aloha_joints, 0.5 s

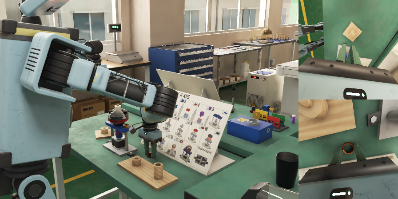R joints 75 32 -99 90 68 -69 65, 432 -161 13, 0 0 -100, 1 100 0, 36. L joints 82 45 -70 120 83 -102 -20, 383 195 259, 0 0 -100, 100 -2 0, 15. Torso joints 508. Base. Camera -389 -1135 643, 62 73 -28, 76 -65 -2
[1.439, 0.794, -1.222, 2.088, 1.445, -1.788, -0.347, 0.14, 1.315, 0.555, -1.732, 1.568, 1.180, -1.200, 1.128, 0.32, 0.508, 0.000, 0.000, 0.000]

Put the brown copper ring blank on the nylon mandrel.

[1.441, 0.794, -1.221, 2.089, 1.446, -1.789, -0.346, 0.14, 1.502, 0.635, -1.678, 1.779, 1.317, -1.368, 1.174, 0.00, 0.508, 0.000, 0.000, 0.000]
